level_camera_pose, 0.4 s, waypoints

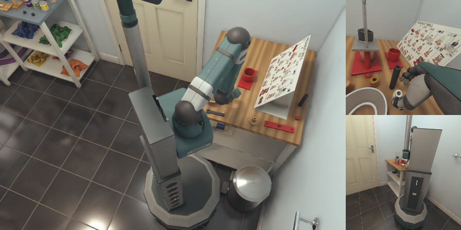R 256 1293 881, -14 91 38, 94 0 34, 46, tips 15 17 125, 23 77 126, 6 77 125. Base. Camera 2125, -5 86 51, 100 6 0
R564823470486591538594500534046t500500500i500500500m500500500 B500500500

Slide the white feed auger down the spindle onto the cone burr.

R564830470486591539594500534046
